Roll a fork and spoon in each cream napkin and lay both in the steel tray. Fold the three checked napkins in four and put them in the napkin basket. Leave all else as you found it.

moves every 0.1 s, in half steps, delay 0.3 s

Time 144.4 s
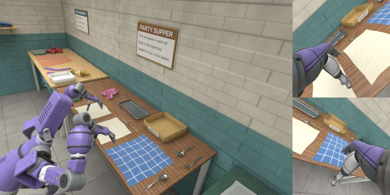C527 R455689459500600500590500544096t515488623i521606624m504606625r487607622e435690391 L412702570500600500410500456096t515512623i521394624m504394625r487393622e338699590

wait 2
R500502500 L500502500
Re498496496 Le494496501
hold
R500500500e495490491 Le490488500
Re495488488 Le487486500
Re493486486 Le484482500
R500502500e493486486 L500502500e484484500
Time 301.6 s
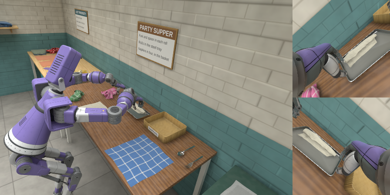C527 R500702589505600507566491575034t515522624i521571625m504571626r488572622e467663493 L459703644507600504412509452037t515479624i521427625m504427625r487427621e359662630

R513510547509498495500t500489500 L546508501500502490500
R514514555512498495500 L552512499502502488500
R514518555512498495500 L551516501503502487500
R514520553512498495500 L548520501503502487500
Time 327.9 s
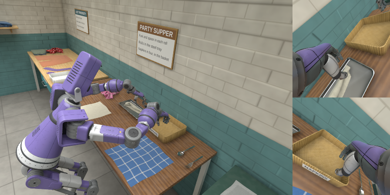C527 R554701529507600505577492563043t515518624i521576625m504575625r488576621e504668440 L510703601508600501402508484046t515484624i521423625m504423625r488422621e412673598

B514458479
B514458479
B514458480
B514458480
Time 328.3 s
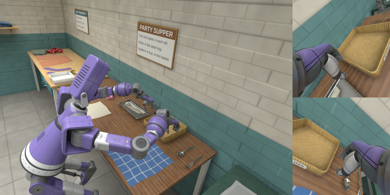C527 R570701507507600505581492559043t515518624i521576625m504575625r488576621e515668421 L531703581508600501401508490046t515484624i521423625m504423625r488422621e433673584

B514459480
B514459480
B514460480
B514461481
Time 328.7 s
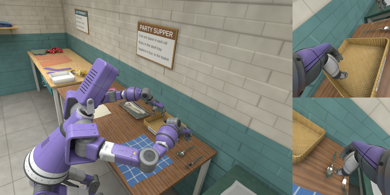C527 R585701483507600505584492554043t515518624i521576625m504575625r488576621e525668401 L551703559508600500400508496046t515484624i521423625m504423625r488422621e453673568

B513462481
B513462482
B513463482
B512465483
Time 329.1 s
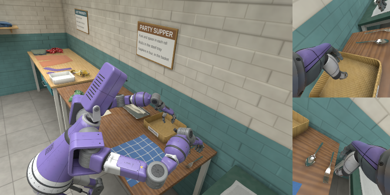C527 R599701459507600504587492549043t515518624i521576625m504575625r488576621e534668381 L568703538508600500400508501046t515484624i521423625m504423625r488422621e471673552

B511467483
B511468484
B511470485
B510471486
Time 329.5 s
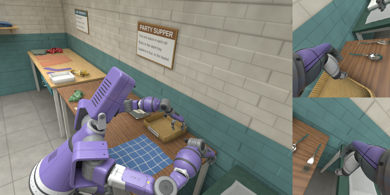C527 R609701437507600504589492544043t515518624i521576625m504575625r488576621e540668363 L583703517508600499401508506046t515484624i521423625m504423625r488422621e486673537

B509473487
B508475488
B508478489
B507480490
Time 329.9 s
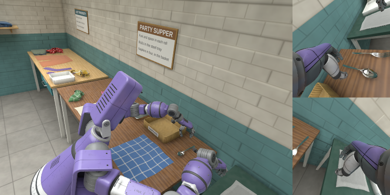C527 R617701419508600503591492540043t515518624i521576625m504575625r488576621e545668348 L595703500508600499401508511046t515484624i521423625m504423625r488422621e498673524

B507482491
B505485493
B504488494
B504490495
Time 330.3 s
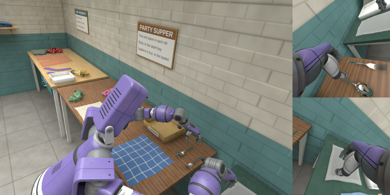C527 R622701405508600503592492537043t515518624i521576625m504575625r488576621e548668337 L602703486508600499401508514046t515484624i521423625m504423625r488422621e507673515

B503493496
B502495498
hold
hold
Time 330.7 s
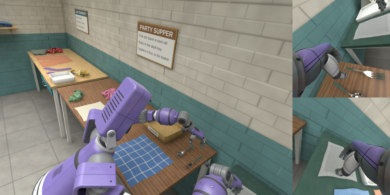C527 R625701397508600503593492536043t515518624i521576625m504575625r488576621e549668331 L606703479508600499402509516046t515484624i521423625m504423625r488422621e511673510

hold
hold
hold
hold
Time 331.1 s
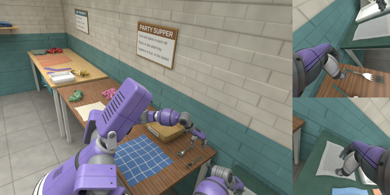C527 R625701396508600503593492536043t515518624i521576625m504575625r488576621e550668331 L607703478508600499402508516046t515484624i521423625m504423625r488422621e511673509

Lt500501501i500498501m500499500
Lt500508502i501490502m500493501r500508498
Lt500518501i502482501m501484501r501529483
Lt501523498i502481499m502477500r502536463
Lt501519497i502483497m502479499r502524455
Lr501508468
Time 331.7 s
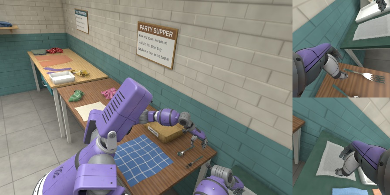C527 R625701396508600503593492536043t515518624i521576625m504575625r488576621e550668331 L607703478508600499402508516065t514493626i522412627m504415626r488436616e511673509

Lr501501483
Lr500500493
Li500499500
hold
